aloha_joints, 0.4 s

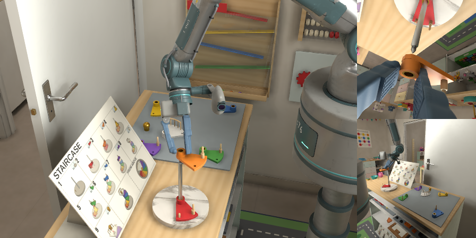R joints 14 52 106 -124 -50 29, 537 34 238, 1 66 -75, -100 3 2, 25. Torso joints 391. Base. Camera 711 1055 1044, -12 -82 -56, -99 15 -1
[0.252, 0.905, 1.856, -2.156, -0.876, 0.513, 0.28, 0.391, 0.000, 0.000, 0.000]

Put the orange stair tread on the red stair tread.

[0.254, 0.969, 1.823, -2.140, -0.862, 0.477, 0.00, 0.391, 0.000, 0.000, 0.000]
